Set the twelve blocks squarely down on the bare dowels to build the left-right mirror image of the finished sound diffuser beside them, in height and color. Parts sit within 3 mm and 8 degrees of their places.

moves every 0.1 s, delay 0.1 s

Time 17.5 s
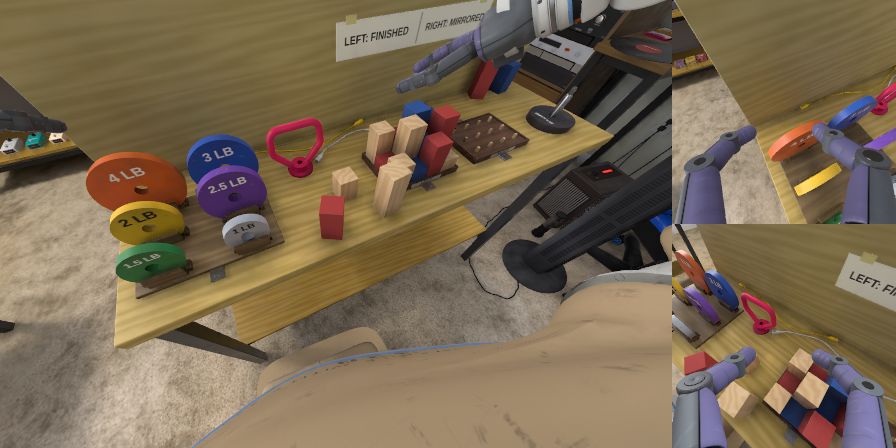C556 R532544352432562539550500587060t500462646i500538647e622529308 L402544317500562579600500500060t500539646i500462646e370516228 E480556

B477564477
B478563477
B478561478
B478560478
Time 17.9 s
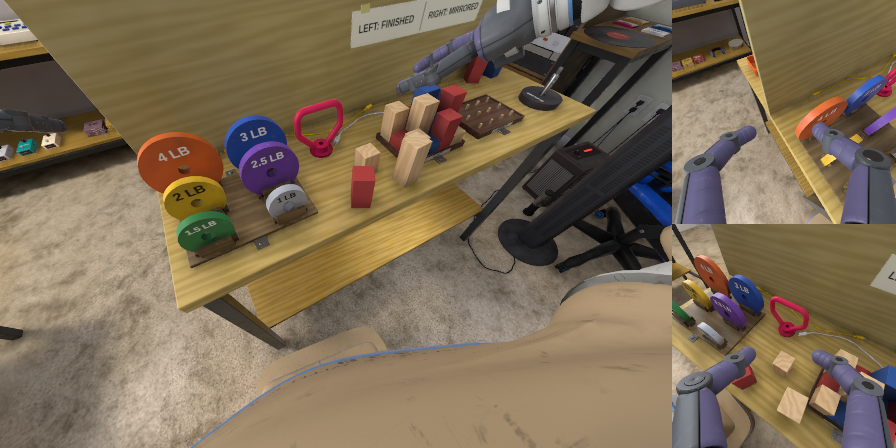C556 R533544352432562539550500587060t500462646i500538647e622530308 L402543317500562579600500500060t500539646i500462646e370516229 E480556

B479557479
B481554480
B482550482
B484545484
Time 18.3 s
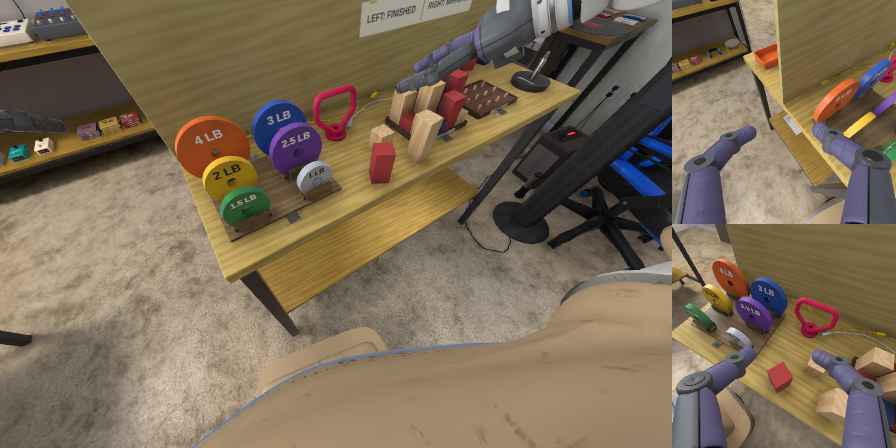C556 R533544352432562539550500587060t500462646i500538647e622530308 L402543317500562579600500500060t500539646i500462646e370516228 E480556

B486539486
B488532488
B490526490
B493518493
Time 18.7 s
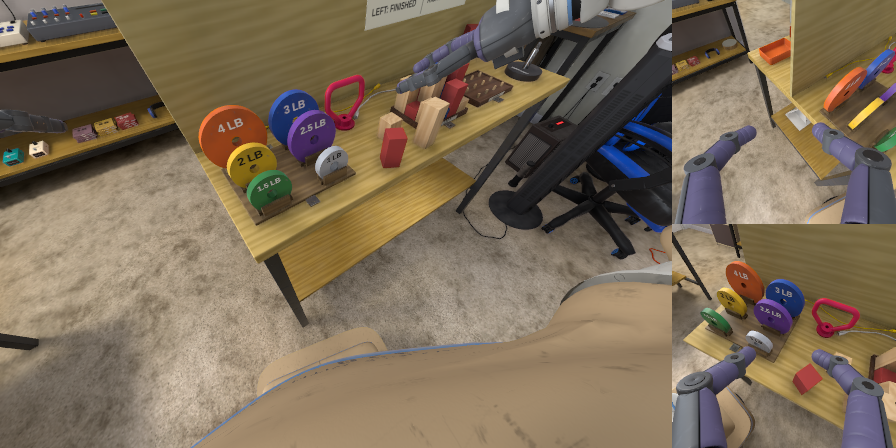C556 R533544352432562539550500587060t500462646i500538647e622530307 L402544317500562579600500500060t500539646i500462646e369516228 E480556

B495512496
hold
hold
hold
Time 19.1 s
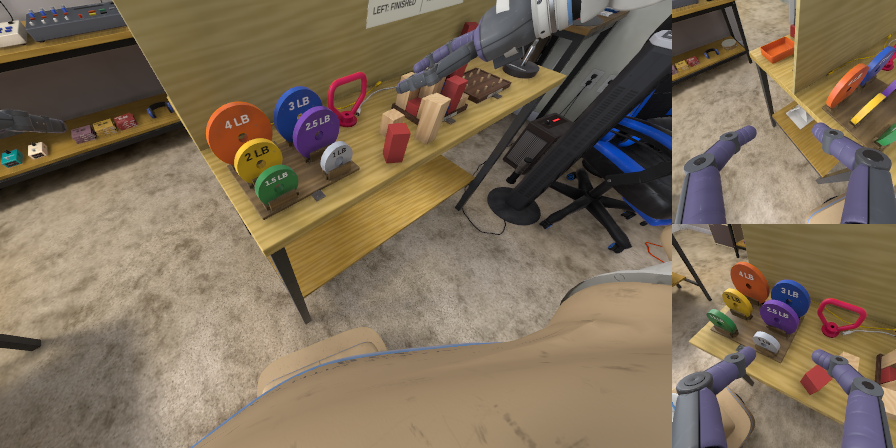C556 R533544352432562539550500587060t500462646i500538647e621530305 L402544317500562579600500500060t500539646i500462646e368516228 E480556

hold
hold
hold
B500502498
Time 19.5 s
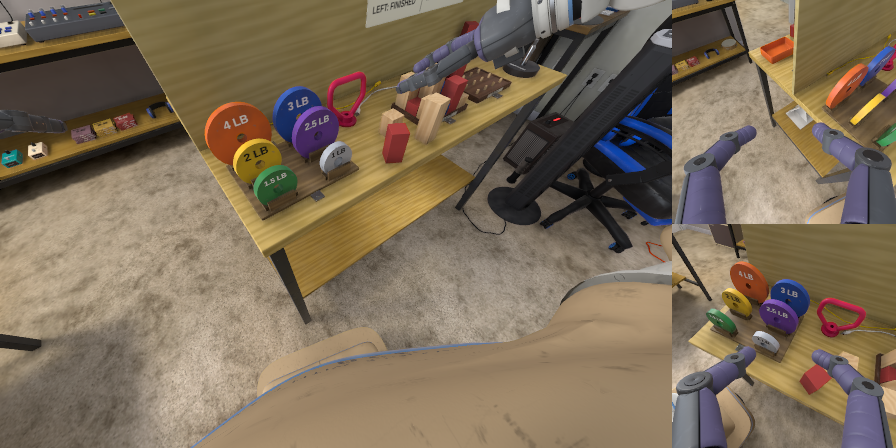C556 R533544352432562539550500587060t500462646i500538647e620529305 L402543317500562579600500500060t500539646i500462646e367516227 E480556

B501506495
B501511492
B501516488
B502521484
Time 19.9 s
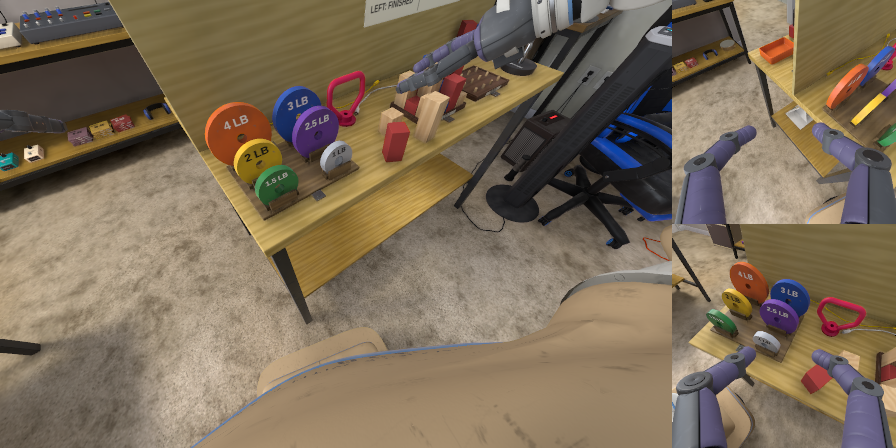C556 R532544352432562539550500587060t500462646i500538647e620529305 L402543317500562579600500500060t500539646i500462646e368516227 E480556

B503526481
B503529478
B504534474
B504538471
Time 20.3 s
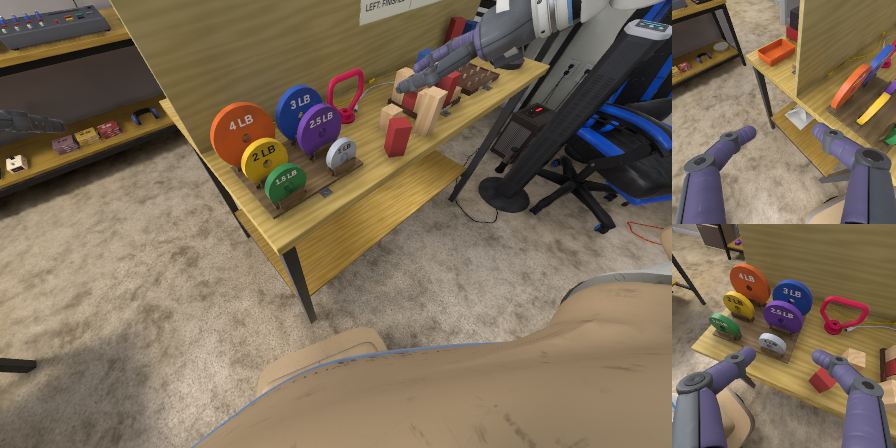C556 R532544352432562539550500587060t500462646i500538647e621529307 L402543317500562579600500500060t500539646i500462646e369516226 E480556

B505543468
B505547465
B506550462
B507553459
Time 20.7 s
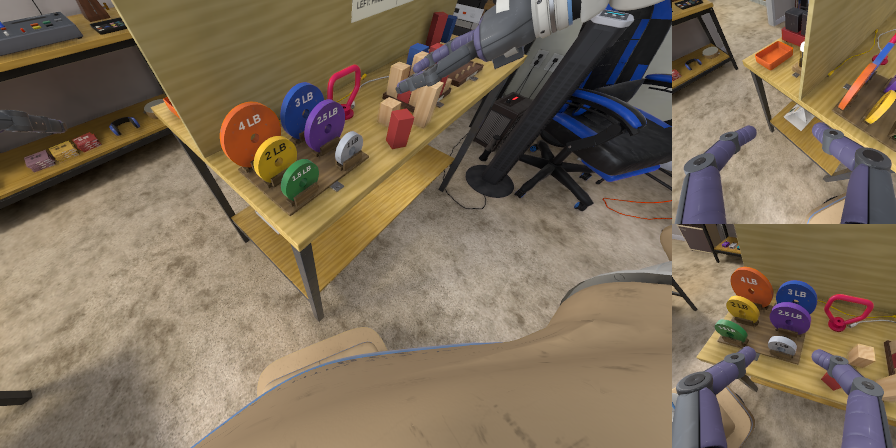C556 R532544352432562539550500587060t500462646i500538647e621529308 L402543317500562579600500500060t500539646i500462646e370516226 E480556

B507556458
B507560455
B508561453
B509565450
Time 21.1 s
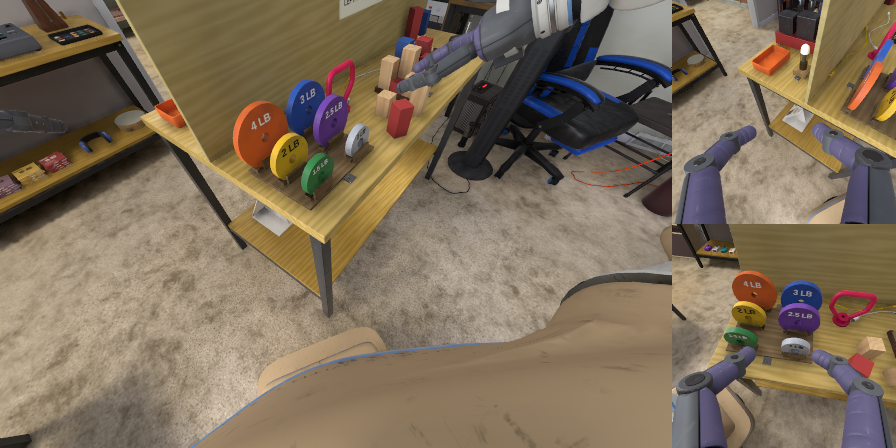C556 R532544352432562539550500587060t500462646i500538647e622530308 L402543317500562579600500500060t500539646i500462646e370516226 E480556

B509567449
B509568448
B509569447
B509572445
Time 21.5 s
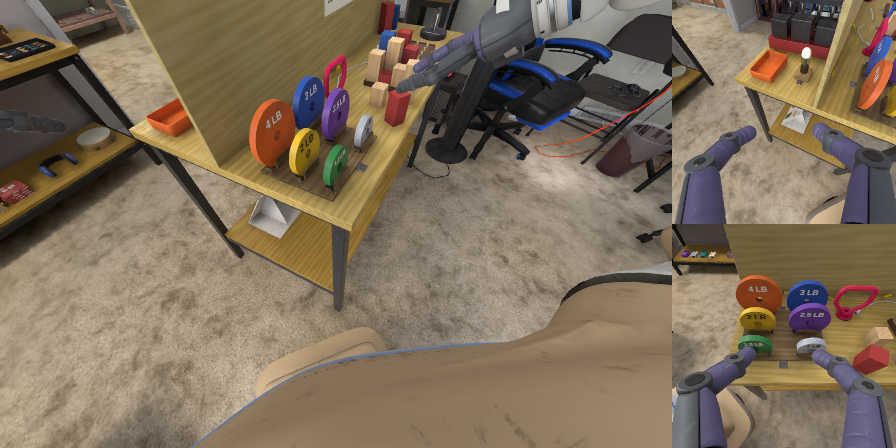C556 R533544352432562539550500587060t500462646i500538647e620530305 L402544317500562579600500500060t500539646i500462646e367516227 E480556

B510573445
B510572445
B510574444
B510575443
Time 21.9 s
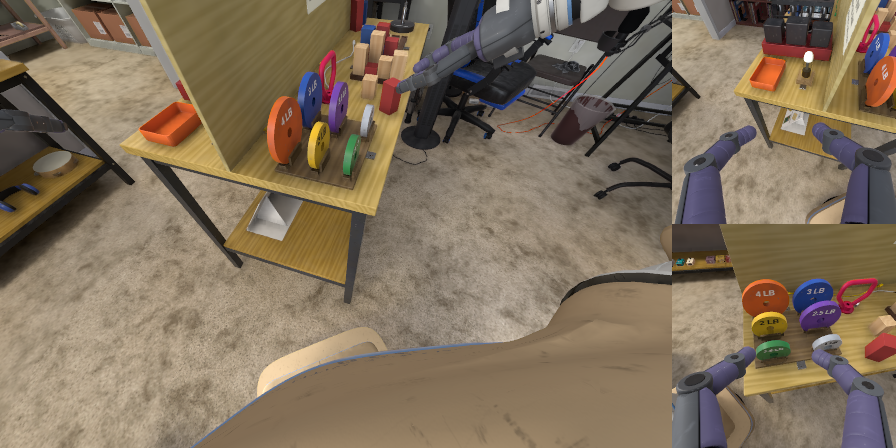C556 R532544352432562539550500587060t500462646i500538647e622530309 L402544317500562579600500500060t500539646i500462646e371516225 E480556

B510574444
B510571446
B510573445
B509570446
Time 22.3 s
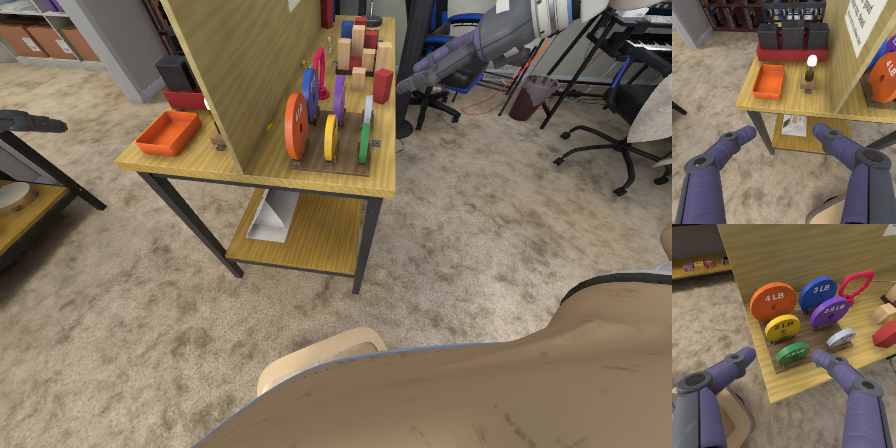C556 R533544352432562539550500587060t500462646i500538647e622530309 L402543317500562579600500500060t500539646i500462646e371516226 E480556

B509569447
B509568449
B509566450
B508562453
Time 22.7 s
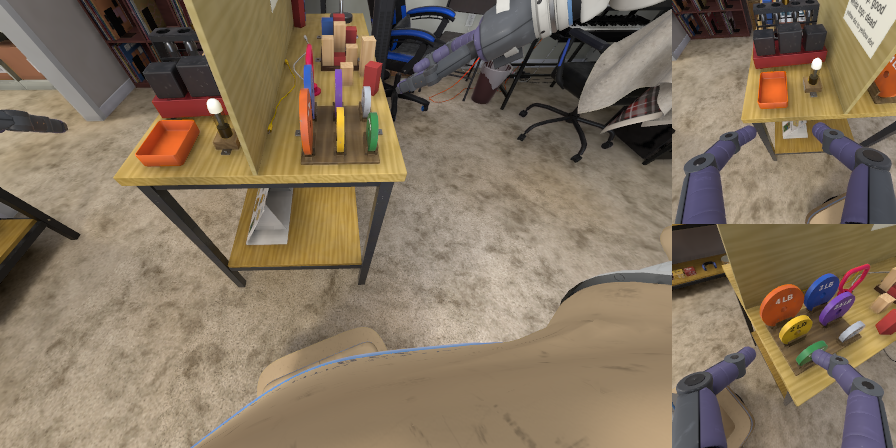C556 R533544352432562539550500587060t500462646i500538647e622530308 L402544317500562579600500500060t500539646i500462646e371516226 E480556

B508559455
B507556457
B506553460
B506549463
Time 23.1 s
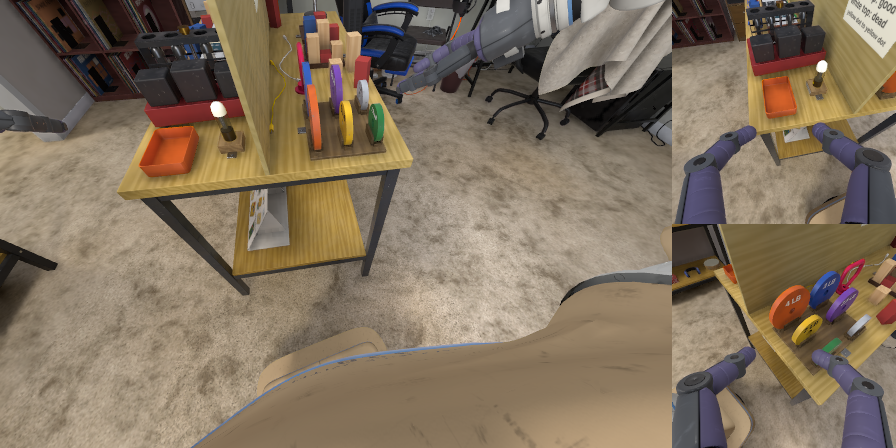C556 R533544352432562539550500587060t500462646i500538647e621530305 L402544317500562579600500500060t500539646i500462646e368516227 E480556

B506547464
B505543467
B504539471
B504534474
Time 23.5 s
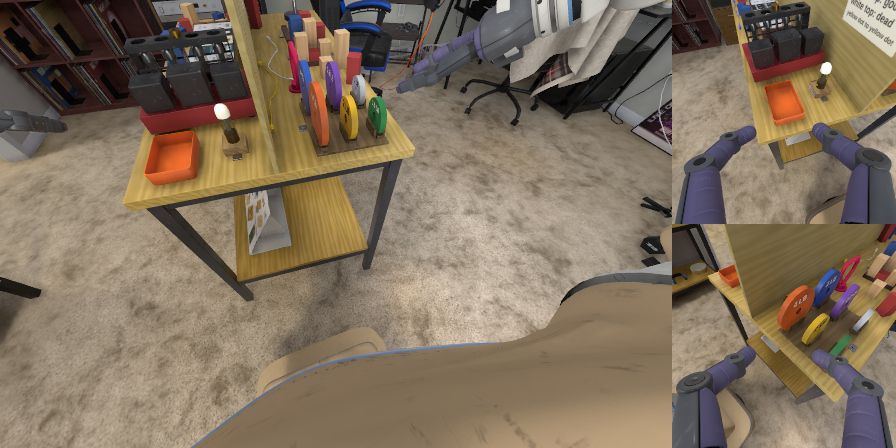C556 R533544352432562539550500587060t500462646i500538647e622529307 L402544317500562579600500500060t500539646i500462646e370516226 E480556

B503530477
B503526480
B502521484
B502516488
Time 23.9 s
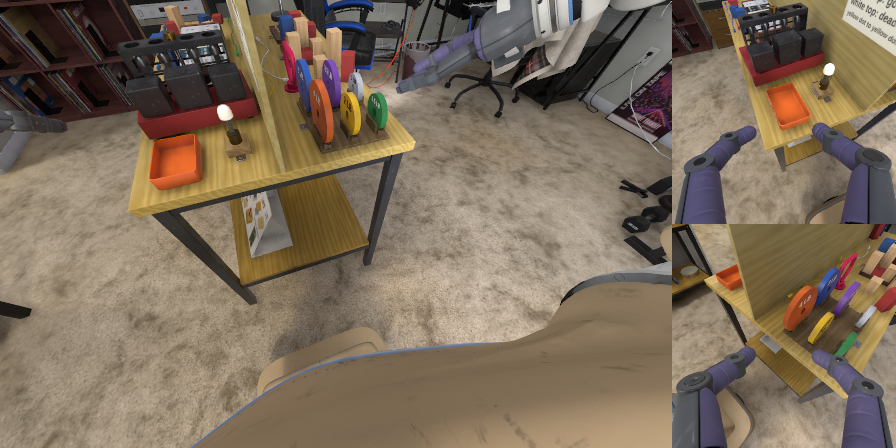C556 R533544352432562539550500587060t500462646i500538647e621529305 L402544317500562579600500500060t500539646i500462646e368516227 E480556

B501511492
B500507495
hold
hold
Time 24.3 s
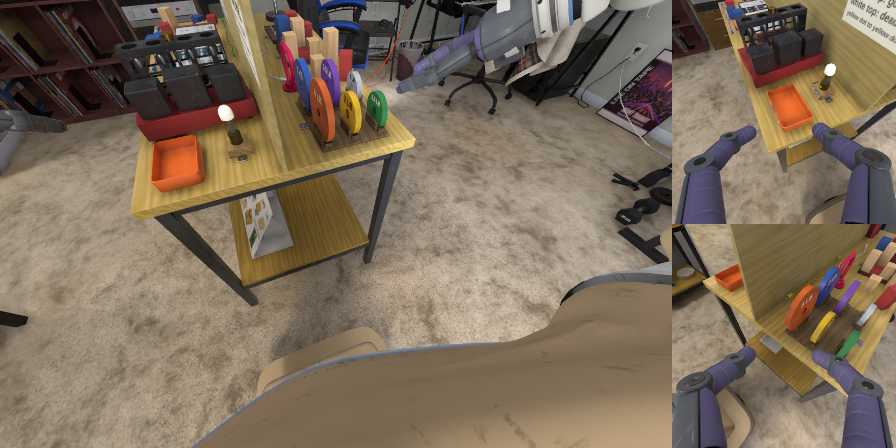C556 R533544352432562539550500587060t500462646i500538647e621529305 L402544317500562579600500500060t500539646i500462646e368516227 E480556

hold
hold
hold
hold
B500501499
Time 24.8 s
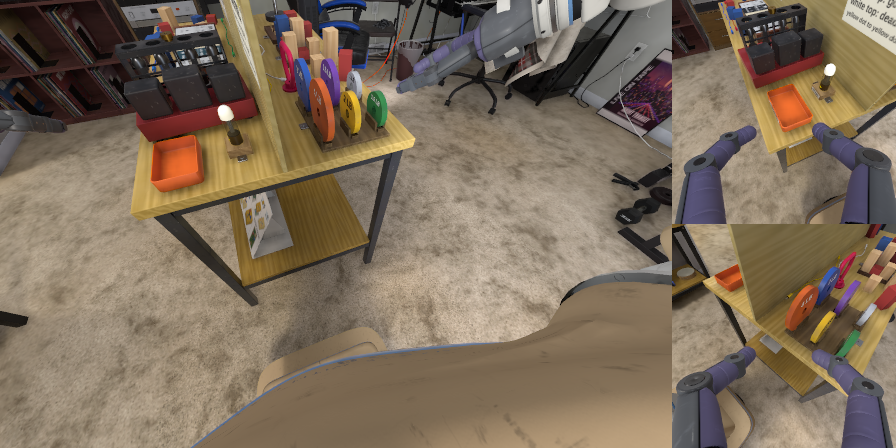C556 R533544352432562539550500587060t500462646i500538647e620529305 L402543317500562579600500500060t500539646i500462646e367516227 E480556

B501504497
B501508495
B502512492
B503516489
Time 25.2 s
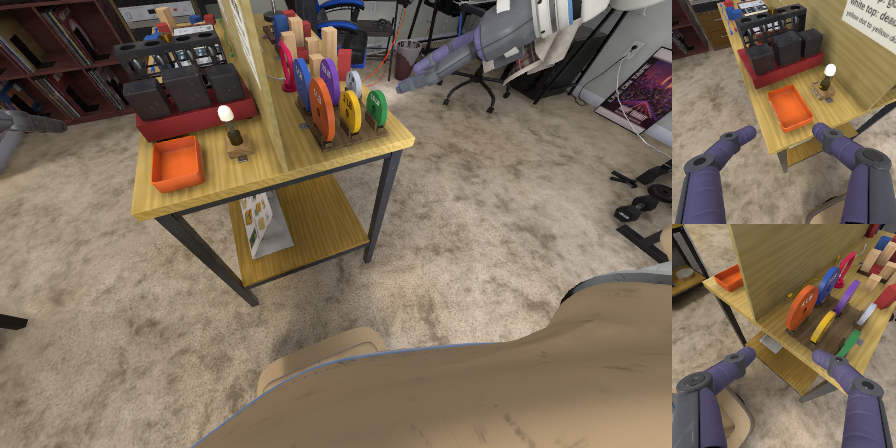C556 R532544352432562539550500587060t500462646i500538647e620529305 L402543317500562579600500500060t500539646i500462646e368516227 E480556

B503520487
B504523484
B505526482
B505530479
